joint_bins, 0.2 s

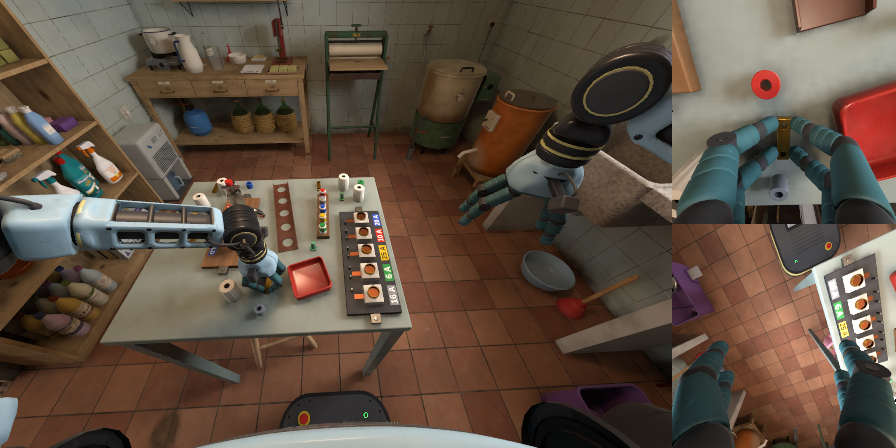R joints 112 77 -91 117 105 -106 -25, 387 -322 254, 0 0 -100, 38 93 0, 112, tips 19 -66 131, 19 66 131, -19 66 131, -19 -66 131. L joints 101 43 -124 114 -93 63 -23, 410 162 15, 0 0 -100, -4 -100 0, 10, tips 18 13 131, 19 -13 131, -19 -14 131, -19 13 131. Torso joints 711. Base. Head -3 49. Camera 130 -5 558, 66 -3 -75, -5 -100 0

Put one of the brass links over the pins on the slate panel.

128 129 128 129 128 128 128 255 128 128 128 128 128 128 128 128 128 128 128 128 132 130 130 131 131 132 128 0 128 128 128 128 128 128 128 128 128 128 128 128 128 128 128 128 128 128
